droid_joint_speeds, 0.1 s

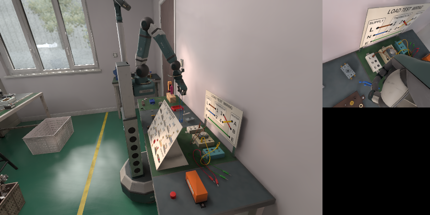R joints 42 6 143 18 33, 323 -192 1081, -1 45 -89, 30 -85 -43, 0, tips 18 38 107, 19 50 108, 7 44 66. Torso joints 782. Base. Camera -170 -1275 1491, 26 88 -40, 95 -30 -4

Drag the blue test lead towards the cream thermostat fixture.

[0.02, 0.06, 0.08, -0.24, -0.04, 1.00, 0.000, 0.000, 0.000, 0.000, 0.000, 0.000, 0.000, 0.000, 0.000, 0.000, 0.000, 0.000, 0.00]
